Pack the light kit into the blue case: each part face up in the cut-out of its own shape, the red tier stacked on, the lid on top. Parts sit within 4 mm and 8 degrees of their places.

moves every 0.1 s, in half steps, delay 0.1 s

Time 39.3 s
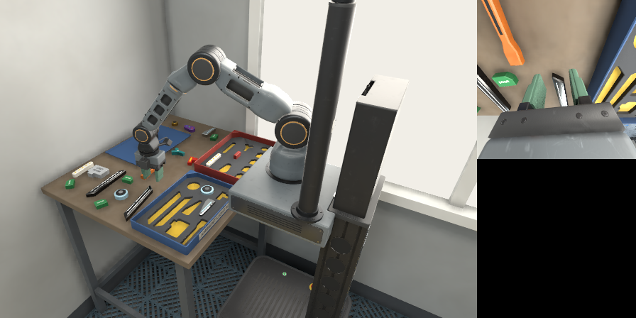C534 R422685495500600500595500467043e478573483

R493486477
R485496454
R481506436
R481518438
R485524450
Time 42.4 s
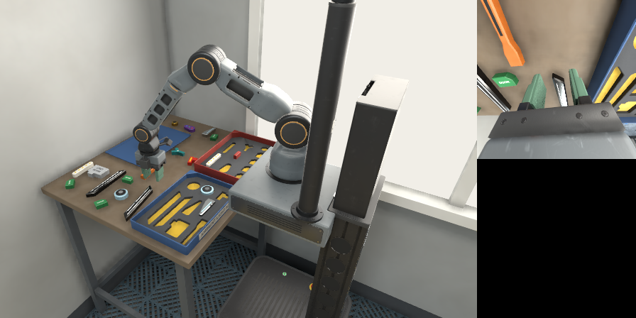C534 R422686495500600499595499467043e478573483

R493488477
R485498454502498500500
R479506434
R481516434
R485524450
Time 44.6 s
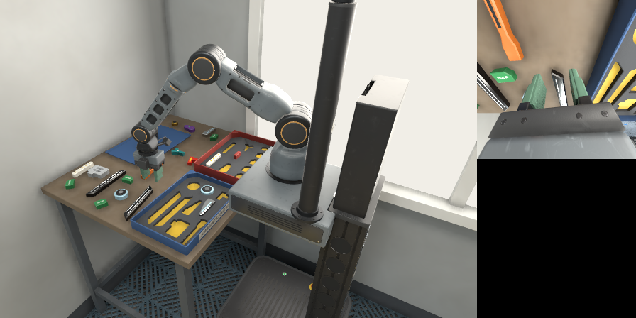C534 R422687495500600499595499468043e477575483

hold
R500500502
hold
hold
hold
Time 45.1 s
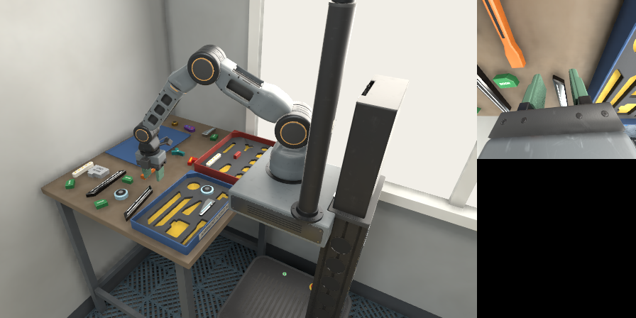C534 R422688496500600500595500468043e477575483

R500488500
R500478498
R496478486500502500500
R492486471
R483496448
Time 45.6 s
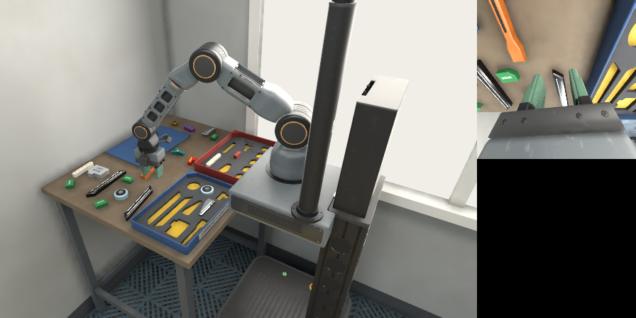C534 R421684493500600500595500467043e478572481

R478506430
R481518434
R485524450
R490516473
R497506490
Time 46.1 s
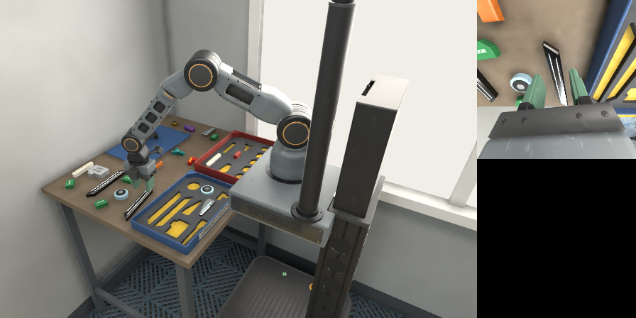C534 R416688478501600500595500467043e474576474

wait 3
R500500500
hold
hold
R500508500
R498516500
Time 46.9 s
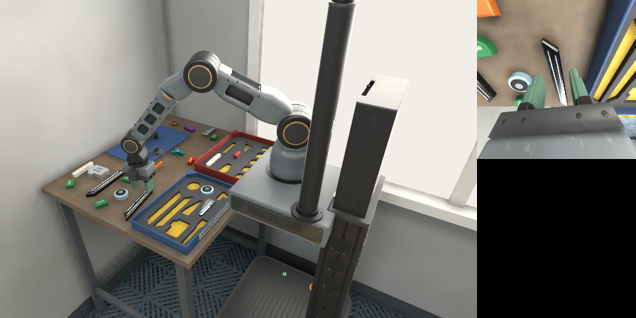C534 R416688478500600500595500467043e474577474

R498526500
R500532500
R500528500
R500518500
R500508502
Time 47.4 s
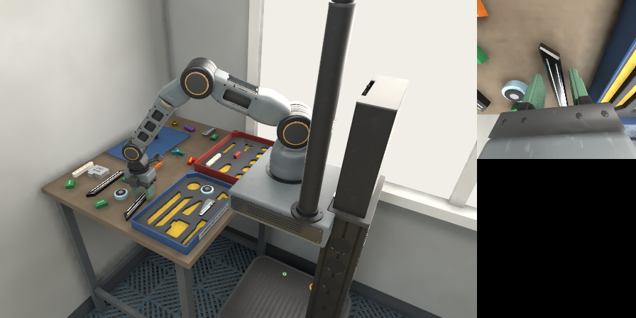C534 R416695478500600500595499467043e472582474

hold
R500500500
R500500500500500500460
R500500500500500500460
R500500500500500500460
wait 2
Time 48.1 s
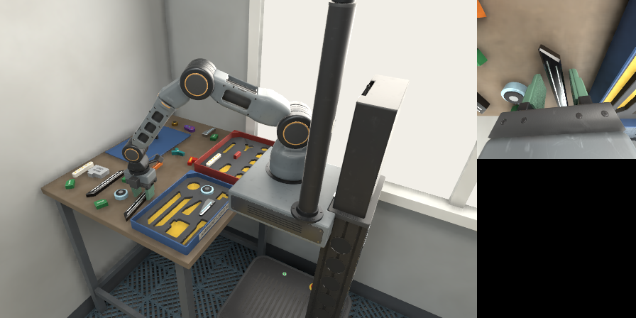C534 R416696478500600500595500467034e472582474

R502500500500500500466
hold
R500500500
R500498500
R500488500
R502474500
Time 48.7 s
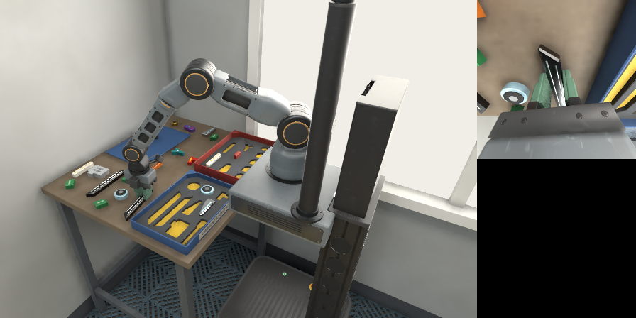C534 R416695478500600500595500467023e472581474

R510454497500502500500
R521438493500504500500
R547442487500508498500
R568458480500514498500
R581480474500518500500
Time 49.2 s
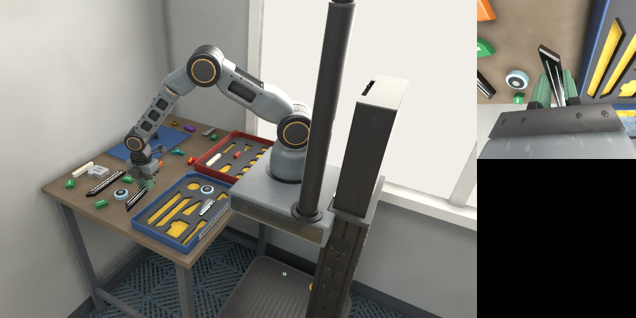C534 R426681475500600500592500461023e481567472

R587498474500518500500
R572512480500514498500
R549518487500510498500
R525516492
R510506497498502500500
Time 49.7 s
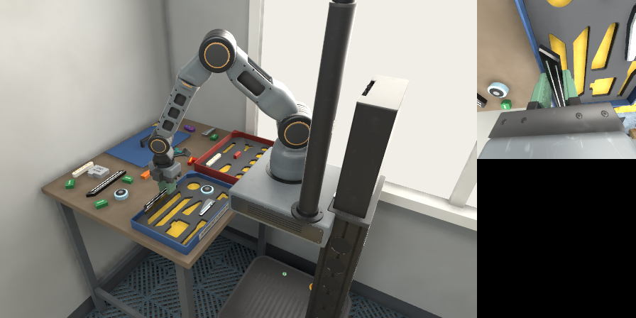C534 R442683470501600500587500451023e486561469

hold
R500500500
hold
hold
hold
R500506500502500500500
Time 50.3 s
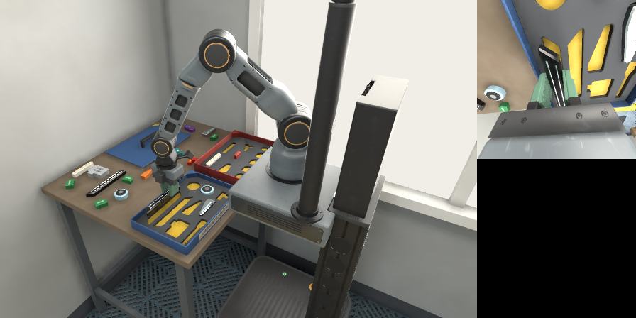C534 R442684470501600499587499450023e486561469

R500512500
R500522500
R500528500
R500528500
R500524500
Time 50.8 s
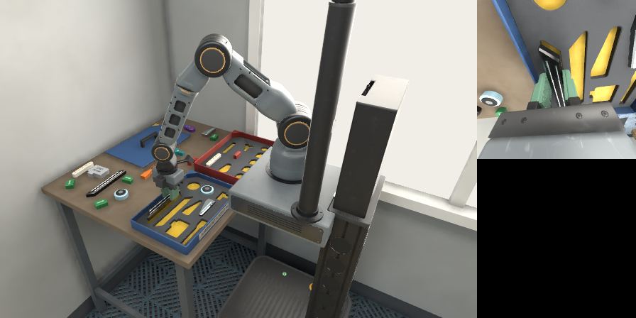C534 R442690470501600500587499450023e482565469

R500518500
R500512500
R500508500
R500506500
hold
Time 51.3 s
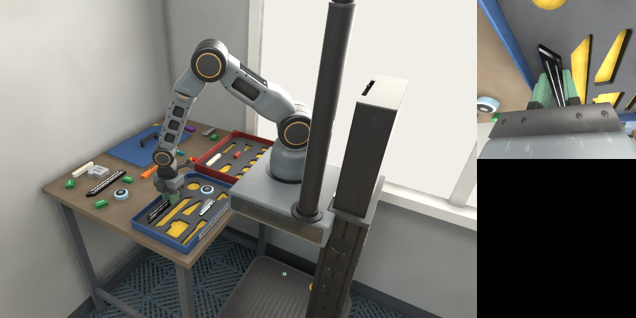C534 R442693470501600500587499450023e480567469

hold
hold
R500500502502500500510
R500500502502500500507
hold
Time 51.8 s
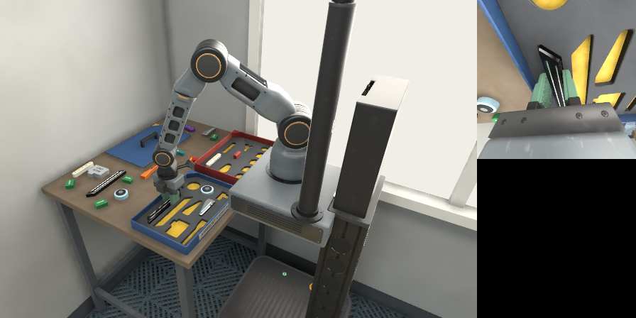C534 R442693470501600501587500450027e480567469

R500500500500500500500
R500500500
hold
R500494500
R500484500
R496472501500502500500
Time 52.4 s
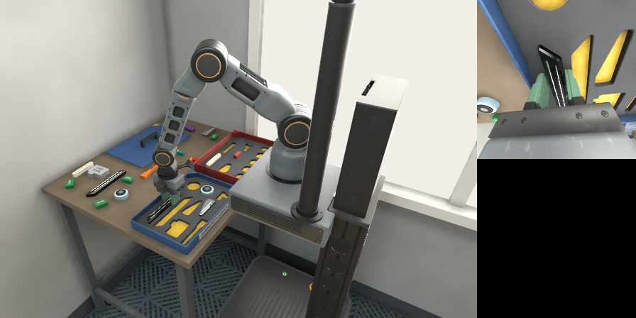C534 R442692470501600501587500450030e481566469

R488458502500506500500
R471456506500512500536
R451470511500520500500
R429486514500530500500
R409496517500538500500
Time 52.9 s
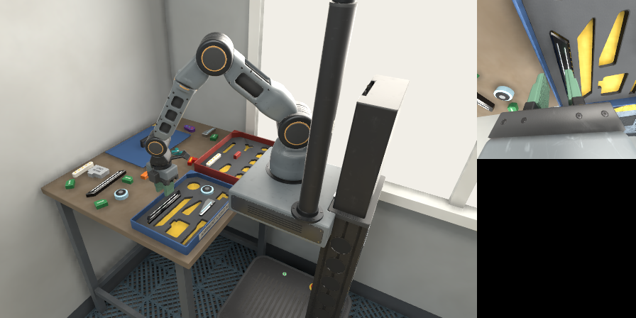C534 R434683471501600500580500440033e482565470

R396500521500544500500
R390502522500546500500
R394504521500544500500
R406508519500540502500
R424514517500532502500
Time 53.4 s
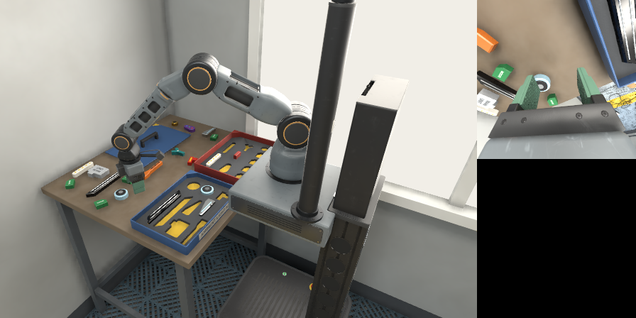C534 R405684477501600500549499413066e471584473

R443522512500524502500
R464522505500514502500
R484512502500506500500
hold
R500500500
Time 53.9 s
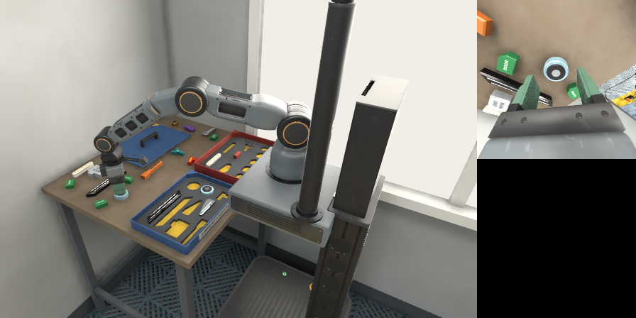C534 R394688480501600500534500406066e467596474

R500500500500500502500
hold
R500500500
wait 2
R500506500
R498514500
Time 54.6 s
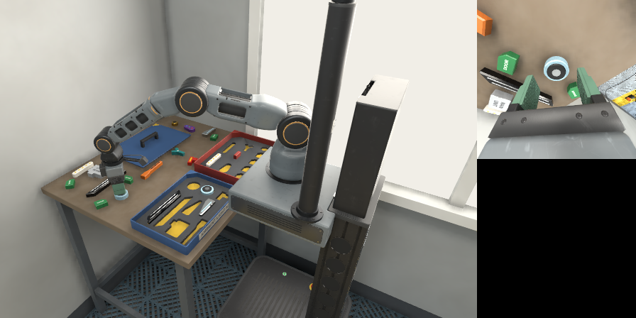C534 R394688480501600500534500406066e467596474

R498526500
R500532500
R502530500
R500518500498500500460
R500508500498500500460
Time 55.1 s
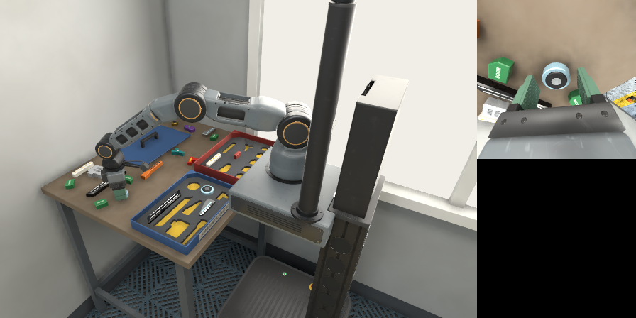C534 R394695480501600500534499406066e466601474

R500502500500500500460
R500500500500498500460
R500500500500498500460
R500500500500500500460
R500498500500500500490
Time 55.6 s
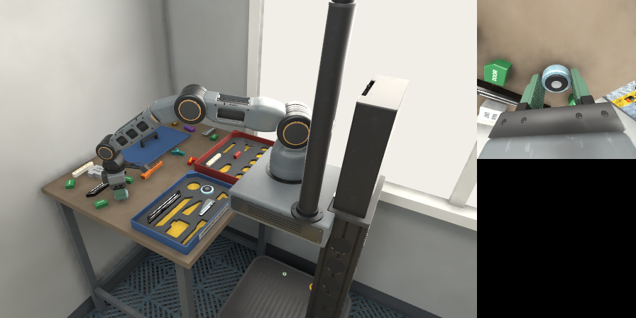C534 R394696480501600500534499406046e466602475

R500488500500500500490
R502474500500502500490
R510454503
R523440505500502500500
R544442510500506500500
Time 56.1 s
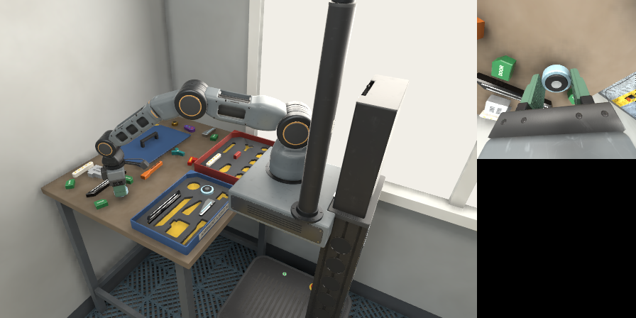C534 R395688480500600500533500406046e468592475

R564458513500510500500
R587478518500514500500
R606492523500516498500
R617498524500518498500
R617498524500518498500
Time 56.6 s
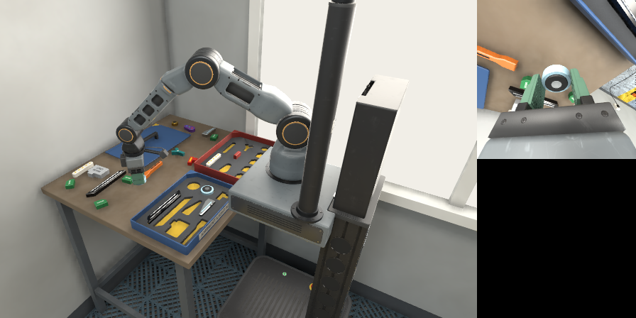C534 R418680484500600500522500402046e480569477

R617500524500518498500
R617500524500518498500
R606502521500516500500
R594506519502514500500
R571514516502512498500
